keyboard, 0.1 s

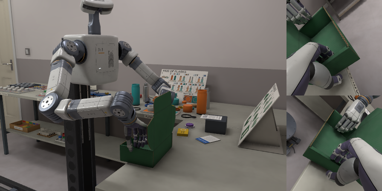R -37 394 927, 1 100 0, 45 -1 89, 30, tips 15 24 124, 21 69 126, 4 70 125, -13 70 122, -27 71 110. L 62 454 1152, 0 100 0, 45 0 89, 38, tips 16 -26 124, 21 -79 125, 4 -79 125, -13 -77 122, -28 -72 109. Base. Camera 1280, 0 20 98, 100 0 0

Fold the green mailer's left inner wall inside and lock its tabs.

R> z5 L> x3 thumb -1 -2 0
